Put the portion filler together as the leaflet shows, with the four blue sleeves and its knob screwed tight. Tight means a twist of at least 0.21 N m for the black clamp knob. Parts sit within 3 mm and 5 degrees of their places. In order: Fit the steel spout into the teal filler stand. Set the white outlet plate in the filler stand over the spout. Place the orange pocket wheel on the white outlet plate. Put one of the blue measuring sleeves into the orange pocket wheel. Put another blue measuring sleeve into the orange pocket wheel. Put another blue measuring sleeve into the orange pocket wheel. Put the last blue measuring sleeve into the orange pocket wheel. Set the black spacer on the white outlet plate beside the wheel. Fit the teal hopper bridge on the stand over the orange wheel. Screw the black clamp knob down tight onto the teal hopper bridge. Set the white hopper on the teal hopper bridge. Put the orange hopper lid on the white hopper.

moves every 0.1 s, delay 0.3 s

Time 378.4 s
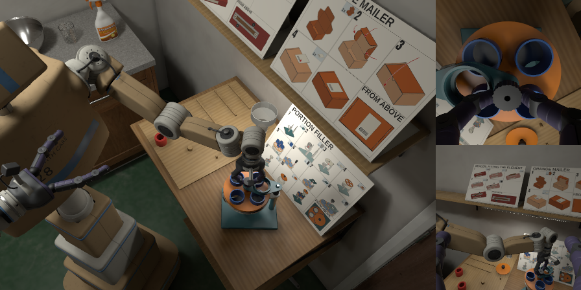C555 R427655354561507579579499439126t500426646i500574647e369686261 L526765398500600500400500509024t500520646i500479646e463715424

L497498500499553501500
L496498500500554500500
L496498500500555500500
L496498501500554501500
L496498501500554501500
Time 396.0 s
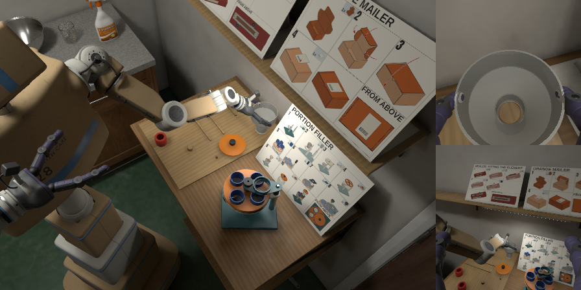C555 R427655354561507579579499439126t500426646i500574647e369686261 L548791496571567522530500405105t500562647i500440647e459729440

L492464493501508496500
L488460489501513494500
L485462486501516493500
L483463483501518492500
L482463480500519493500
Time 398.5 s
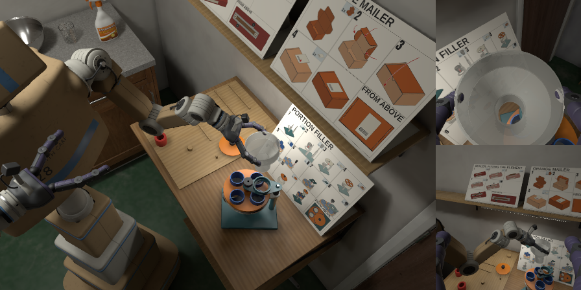C555 R427655354561507579579499439126t500426646i500574647e369686261 L534734410579558478472501404105t500562646i500440647e442744446

L499505497
hold
L499499502
hold
hold
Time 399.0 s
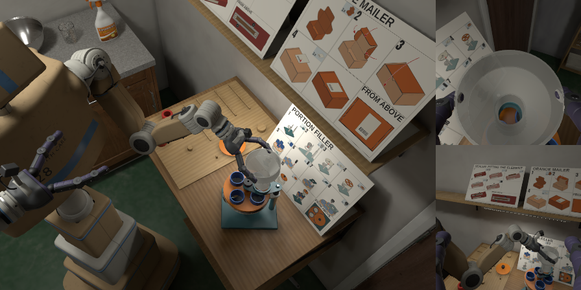C555 R427655354561507579579499439126t500426646i500574647e369686261 L534739399572559463454500411105t500562646i500440647e438743429

hold
hold
L499499502
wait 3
L500500502499500499500e503500503
L500501502
L500503502
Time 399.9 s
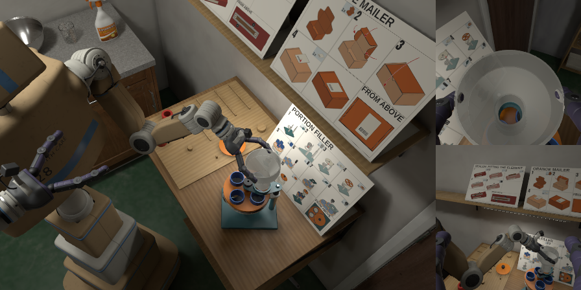C555 R427655354561507579579499439126t500426646i500574647e369686261 L534739399572559463454500411105t500562646i500440647e438743429

L499503501
L497503502
L496501502
L497501501
L499503500501500501500
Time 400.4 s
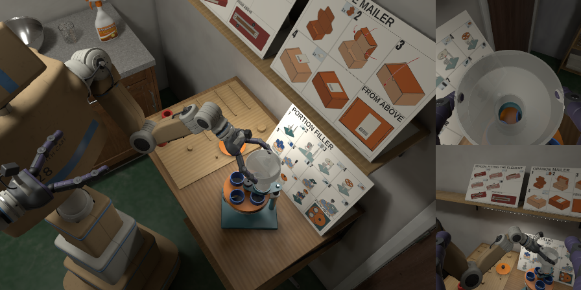C555 R427655354561507579579499439126t500426646i500574647e369686261 L535741399572559463454500411105t500562646i500440647e437743430

L504504499502500504500
L507504498503500506500
L506503498503500506500
L504501499502500505500
L501499501
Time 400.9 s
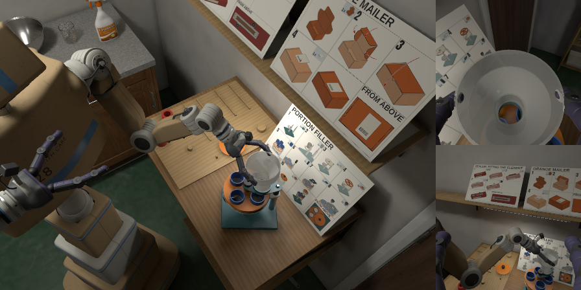C555 R427655354561507579579499439126t500426646i500574647e369686261 L535743399570562464454500411105t500562646i500440647e438744431

hold
hold
hold
L499499501t500477501i500537499
L499500500t500492501i500513501
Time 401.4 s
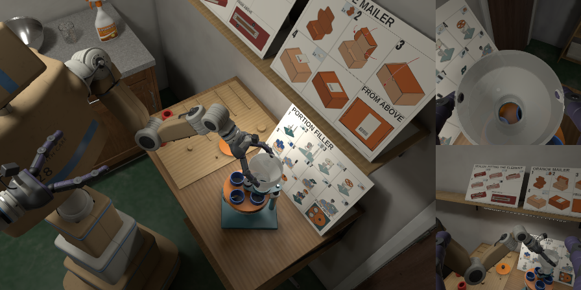C555 R427655354561507579579499439126t500426646i500574647e369686261 L537744398566566466454500411105t500562646i500440647e442741431

L499499500t500501500i500499500
Lt500503500i500497500
L499498501t500505500i500495500
L499496501t500507500i500490500
L499490501t500507500
L498483502t500504500i500495500
L497478507t500501500
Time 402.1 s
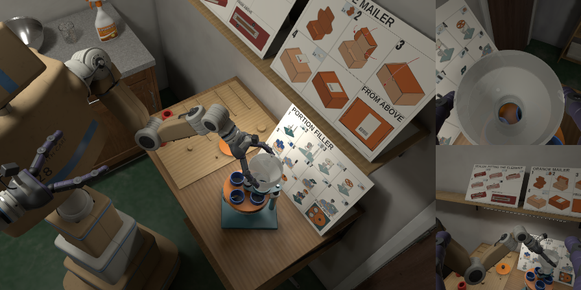C555 R427655354561507579579499439126t500426646i500574647e369686261 L537744398566566466454500411113t500566646i500436646e442741431

L495476514t500499500
L493480520
L492488524
L494495517
hold
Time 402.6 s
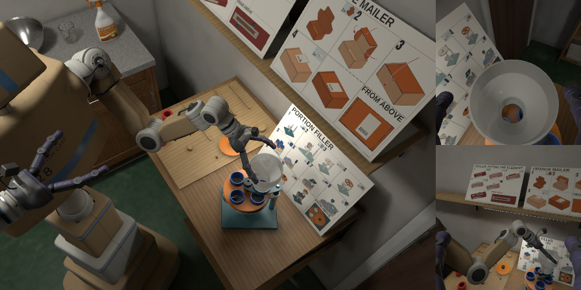C555 R427655354561507579579499439126t500426646i500574647e369686261 L536736401566566465454500411126t500572646i500428646e444738427

hold
hold
L497499507500498501500t500488500i500513500
L494499514501496501500
L490499525501492502500t500489500i500512500
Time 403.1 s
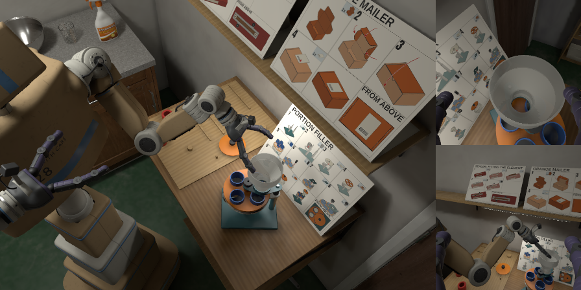C555 R427655354561507579579499439126t500426646i500574647e369686261 L534734407566566465454499411126t500572646i500428646e443737424

L486500534501489503500t500494500i500512500
L483503541501486504500t500495500i500512500
L483509545502484504500t500495500i500512500e494512524
L484519544501483504500t500494500i500512500e489516531
L487529540501482504500t500493500i500512500e484518539
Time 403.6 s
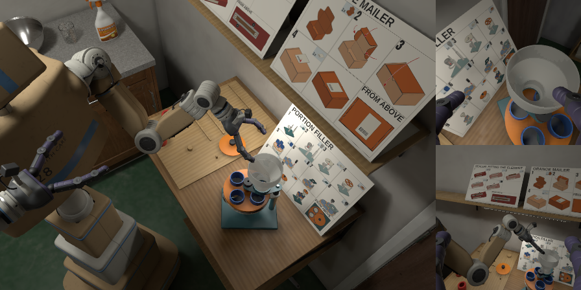C555 R427655354561507579579499439126t500426646i500574647e369686261 L531734416568569473464499407099t500558646i500443647e442739427

L490536535501483503500t500492500i500512500e481518546
L491539532500484502500t500492500i500512500e479514553
L491542530500484502500t500492500i500511500e480509558
L492542529500484502500t500492500i500505500e484502559
L492543528499485502500t500490500i500504500e488495557
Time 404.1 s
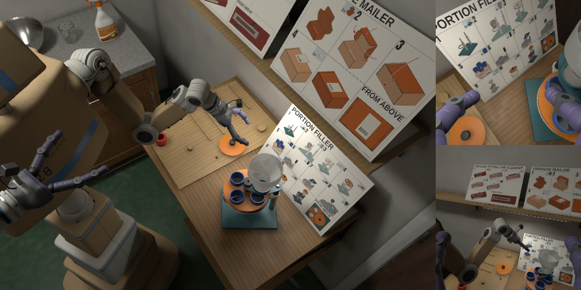C555 R427655354561507579579499439126t500426646i500574647e369686261 L524746438568573495493500400071t500549646i500461647e435748444

L492544528499485502500t500488500
L492544527499486501500t500498499i500505499
L492543526499486501500t500490497i500518495
L491544526499486501500t500496499i500505499e500487526
L491543526500486500500t500486498i500514496e499494512
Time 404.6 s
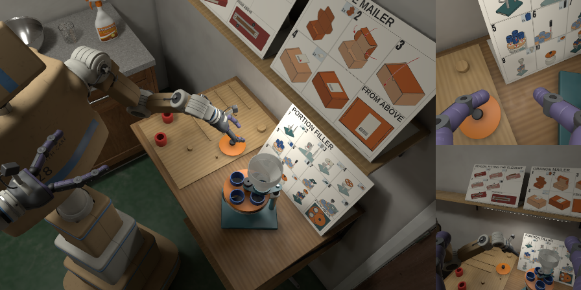C555 R427655354561507579579499439126t500426646i500574647e369686261 L520769453564576514522500402047t500535646i500471647e427748475

L491539523500487500500t500500502i500491503e499499502
L492534521500488500500e499503495
L494525515500491500500i500489503e500505491
L495516509500494500500e500504492
L497507504t500501500e502502496
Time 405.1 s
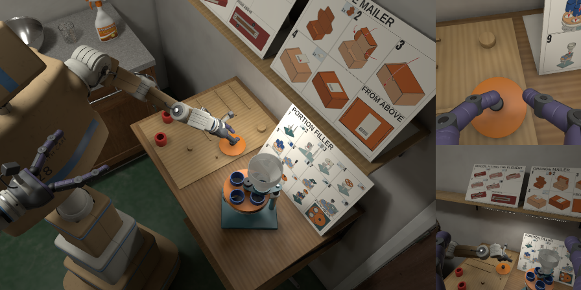C555 R427655354561507579579499439126t500426646i500574647e369686261 L516792467557577529545500411023t500523644i500483644e426743487

Le502500498
L499498500
hold
hold
hold
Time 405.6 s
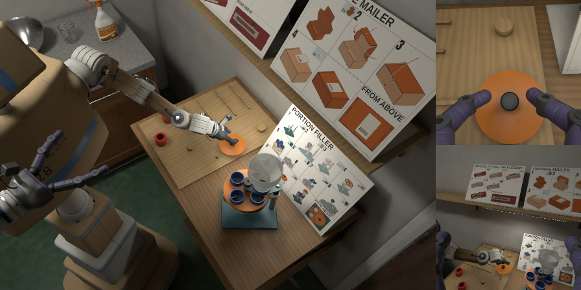C555 R427655354561507579579499439126t500426646i500574647e369686261 L515801472554577534554500416039t500528646i500473647e425744485

L499498499
hold
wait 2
L498507500
L498516500
L498520500
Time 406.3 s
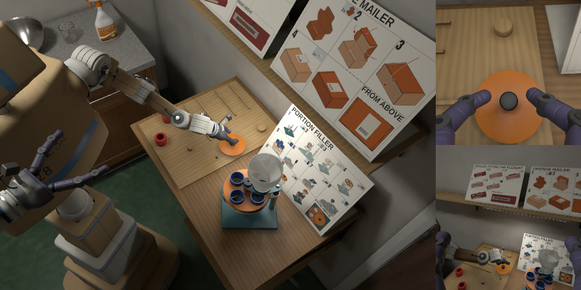C555 R427655354561507579579499439126t500426646i500574647e369686261 L515800472554577534554500416039t500529646i500473647e425744485

L499519499
L499515499
L499510500
L498504500
hold
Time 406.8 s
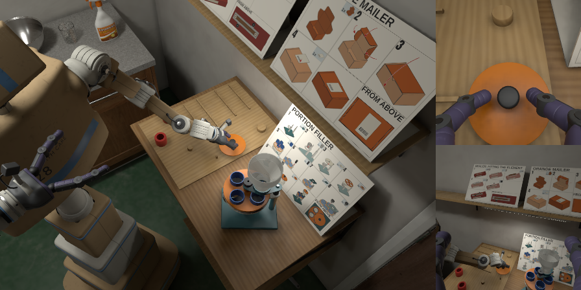C555 R427655354561507579579499439126t500426646i500574647e369686261 L515809472554577534554500416039t500529646i500473647e425745482

hold
hold
L499499500t500495500i500505500
hold
L499499500t500495500i500505500
Lt500495500i500505500
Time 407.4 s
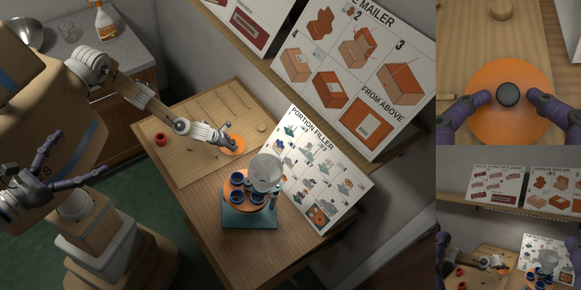C555 R427655354561507579579499439126t500426646i500574647e369686261 L515811472554577534554500416039t500529646i500473647e425746480

Lt500495500i500505500
Lt500495500i500505500
Lt500497500i500501500
Lt500490496i500515494
Lt500481491i500529486
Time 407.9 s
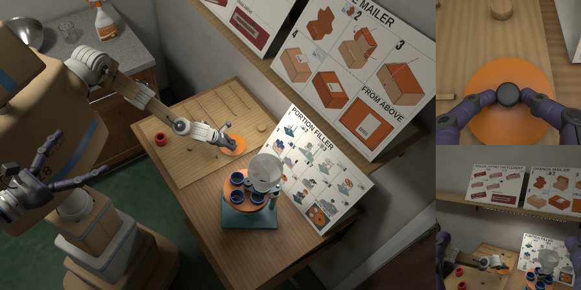C555 R427655354561507579579499439126t500426646i500574647e369686261 L515812472554577534554500416024t500520646i500479647e425746480

Lt500474486i500539478
Lt500475487i500537479
L499497500i500538479
L499492500t500476488
L499484500
L499472499500501500500
L500462496500502500500
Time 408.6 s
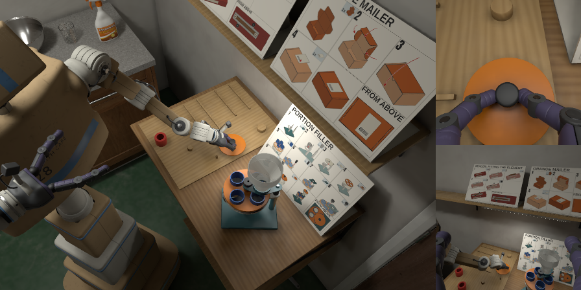C555 R427655354561507579579499439126t500426646i500574647e369686261 L515811472554577534554500416020t500517645i500481646e425746480

L502454489501506499500
L503451481501510499500
L504451476500512500500
L505453472500513500500
L506455470501514499500
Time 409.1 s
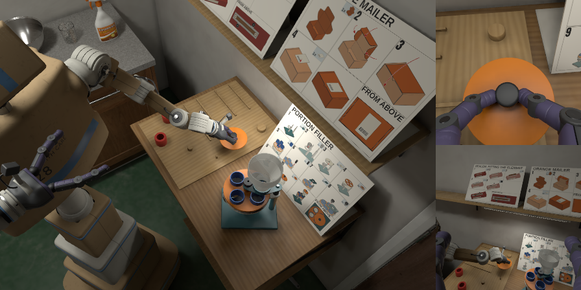C555 R427655354561507579579499439126t500426646i500574647e369686261 L515794468557576531548500412020t500517645i500481646e425744485

L507456469500514499500
L507456468500513499500
L506456467500512499500
L505456467500513499500
L504456469500513499500
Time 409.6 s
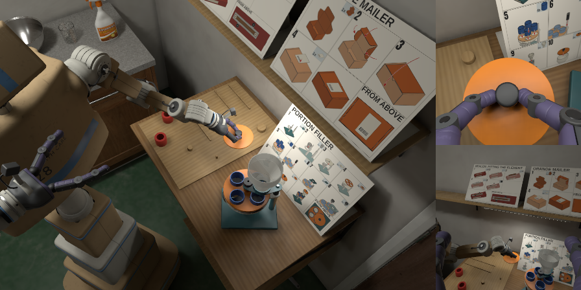C555 R427655354561507579579499439126t500426646i500574647e369686261 L519771453563576517526500403020t500517645i500481646e427745481

L501453471500514498500e517502462
L499452475500515497500e516500459
L496454479500516497500e513498457
L494455480500518497500
L498463476500518497500
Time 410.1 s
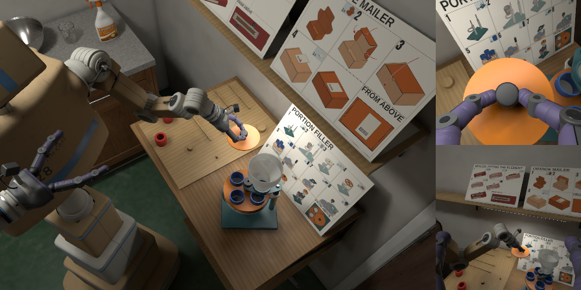C555 R427655354561507579579499439126t500426646i500574647e369686261 L521748436567574501502500400020t500517645i500481646e436747465

L503471470500518498500
L511483462500516500500
L517491456500514501500
L518498457501511501500
L516503462500509500500
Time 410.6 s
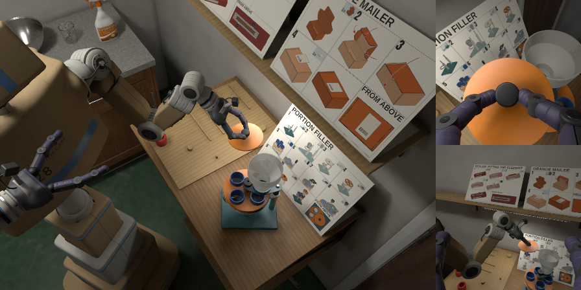C555 R427655354561507579579499439126t500426646i500574647e369686261 L522729422567571479470500404020t500517645i500481646e442743442

L511506474500506500500
L506507485500504500500
L502504494
L500501499
hold
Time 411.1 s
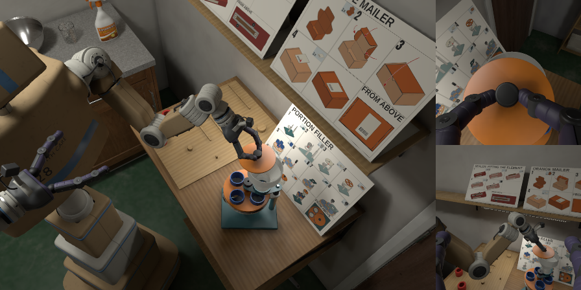C555 R427655353561507579579499439126t500426646i500574647e369686261 L530730403561573469455500411020t500517645i500481646e448737431

hold
hold
L499499502
L499499503
hold
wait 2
